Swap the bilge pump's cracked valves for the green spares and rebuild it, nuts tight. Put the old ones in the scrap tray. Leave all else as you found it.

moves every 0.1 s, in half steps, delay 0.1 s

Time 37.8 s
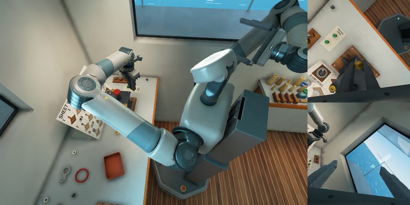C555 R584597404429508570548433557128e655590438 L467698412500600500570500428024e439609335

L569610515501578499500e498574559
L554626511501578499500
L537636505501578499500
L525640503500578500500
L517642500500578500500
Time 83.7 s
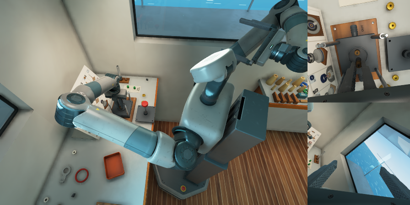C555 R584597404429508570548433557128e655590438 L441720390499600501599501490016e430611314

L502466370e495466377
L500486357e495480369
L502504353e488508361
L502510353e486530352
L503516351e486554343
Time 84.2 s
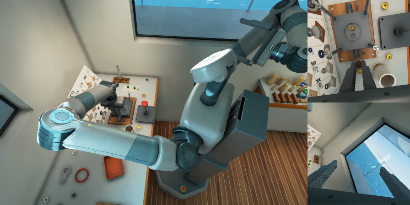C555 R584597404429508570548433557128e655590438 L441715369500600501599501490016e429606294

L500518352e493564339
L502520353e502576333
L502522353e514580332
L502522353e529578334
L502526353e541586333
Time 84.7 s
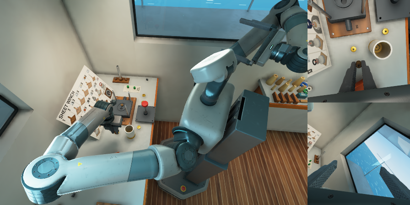C555 R584597404429508570548433557128e655590438 L441718340500600501599500490016e428618262

L502528356e555582336
L502534359e567588344
L502542361e578596350
L503552366
L502568384
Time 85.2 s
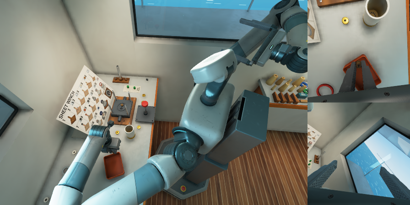C555 R584597403429508570548433557128e655590438 L441725310500600501599500490016e442639225

L502578407e566578419
L504570442
L501552470
L501528490
L501514499500500500510
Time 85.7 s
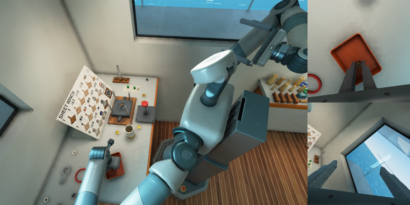C555 R584597403429508570548433557128e655590438 L441738295500600501599500490016e450650214

hold
hold
hold
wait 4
L500498503
hold
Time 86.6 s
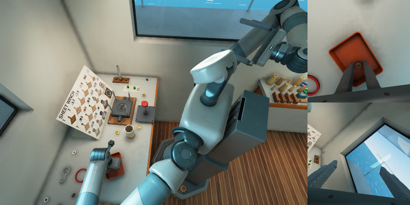C555 R584597403429508570548433557128e655590438 L441739295500600501599500490026e450650214

hold
L501498501
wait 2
L501482501
L501464504
L502436521
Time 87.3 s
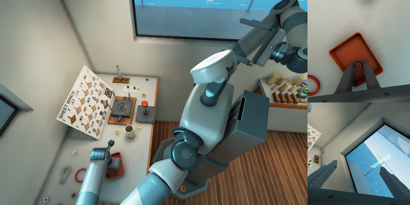C555 R584597403429508570548433557128e655590438 L441739296500600501599500490026e450650214

L503418542
L502414578
L502424609499500499503
L504442633e405432634
L504456647e405434653
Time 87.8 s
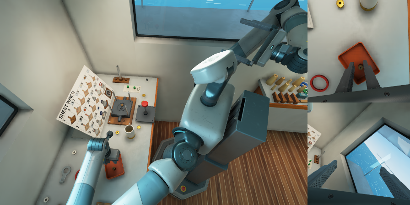C555 R584597403429508570548433557128e655590438 L441726305500600501599500490029e444643221

L504466653e413442665
L505472654e426450666
L505474654501500501500e439458667
L505478654e450466664
L504480656e460474660
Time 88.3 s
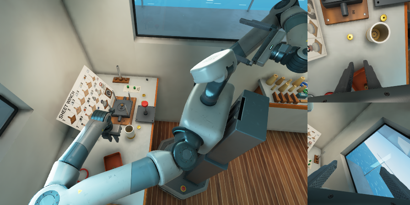C555 R584597404429508570548433557128e655590438 L441718336500600499600500490029e426630259

L504484656e470480659
L504488656e478488656
L505490654e488488654
L504496653
L504502653
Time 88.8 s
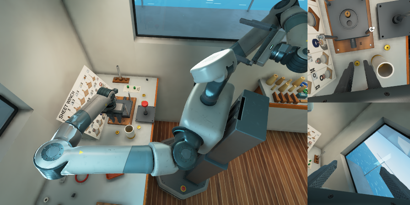C555 R584597404429508570548433557128e655590438 L441716366500600499599500490029e421627290

L504512653
L502524648
L502546629
L502562600
L502568564e509544568
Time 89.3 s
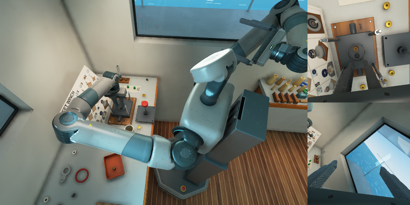C555 R584597404429508570548433557128e655590438 L442719393500600499600499490029e423631313

L500560531
L499538510
L500520500
hold
hold
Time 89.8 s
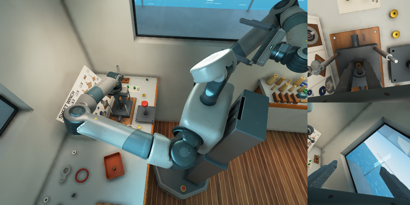C555 R584597404429508570548433557128e655590438 L442729401500600500599500490029e424637322

hold
L500498497500500500471
hold
hold
hold
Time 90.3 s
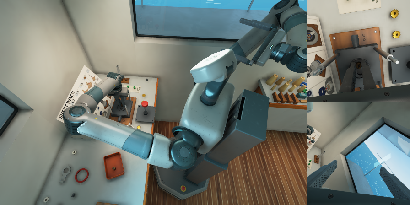C555 R584597404429508570548433557128e655590438 L442730401500600500599500490016e424638322

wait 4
L500498494
hold
hold
L501478493
L500454489
L500428472
